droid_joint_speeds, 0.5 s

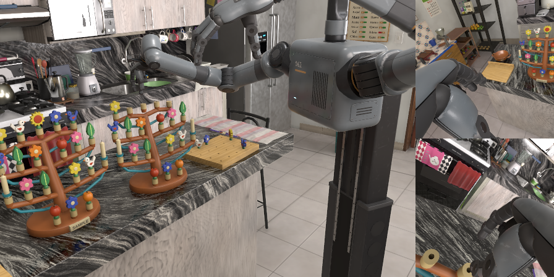R joints 26 61 -3 92 20 -106 77, 553 -588 394, 4 -7 -100, 17 -98 8, 18, tips 16 22 123, 26 70 125, 6 44 75, -13 40 66. L joints 78 100 -40 106 119 -73 27, 530 276 642, -3 -34 -94, -96 26 -7, 96, tips 17 13 122, 29 -106 123, 6 -107 125, -18 -107 121. Torso joints 885. Base. Camera 836 969 743, -33 -88 -35, -93 36 -3

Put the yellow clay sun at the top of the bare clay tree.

[-1.04, -0.04, 0.88, 0.54, 0.17, 0.34, -0.45, 0.82, 0.000, 0.000, 0.000, 0.000, 0.000, 0.000, 0.000, 0.000, 0.000, 0.000, 0.000, 0.000, 0.00, 0.00, 0.00, 0.01, 0.00, 0.00, 0.01, 0.00, 0.000, 0.000, 0.000, 0.000, 0.000, 0.000, 0.000, 0.000, 0.000, 0.000, 0.000, 0.000, 0.000, 0.000, 0.000, 0.000]
